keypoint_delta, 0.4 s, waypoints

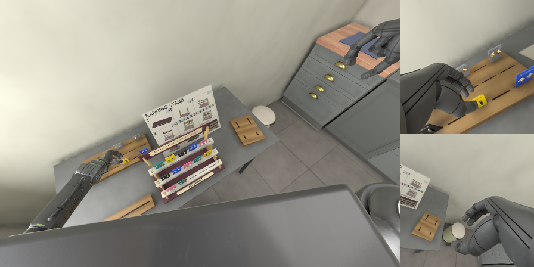R 352 204 293, 0 100 0, -15 0 99, 36, tips 13 15 104, 20 63 105, 5 63 105, -9 34 56, -18 32 50. L -410 715 274, 26 95 16, 52 1 -86, 14, tips 13 -26 104, 20 -53 105, 5 -52 105, -8 -34 55, -18 -33 50. Base. Camera 1575, 0 86 51, 100 0 0

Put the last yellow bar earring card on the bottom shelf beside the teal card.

R500500500501500496499500505t500499500i500501500m500500500r500500500l500500499 L499519502494501508507501487t500493500i500504500m500508500r500500499l500500500 B500500500
